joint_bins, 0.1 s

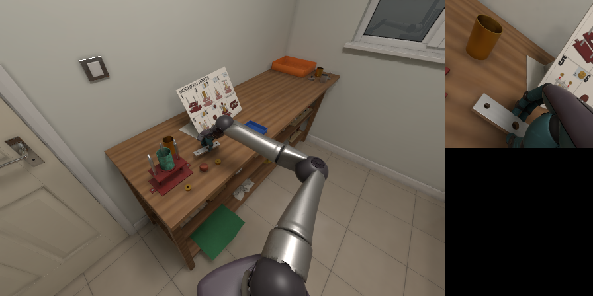R joints 45 86 97 85 -99 60 20, 677 37 38, 3 2 -100, 92 39 3, 25, tips 15 26 124, 24 66 125, 6 66 125, -10 43 56, -22 42 51. Torso joints 618. Base. Camera 23 131 650, 70 -19 -68, -26 -97 0

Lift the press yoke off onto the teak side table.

128 130 127 129 126 127 129 26 128 128 128 128 128 128 128 128 128 128 128 128 128 128 128 128 128 128 128
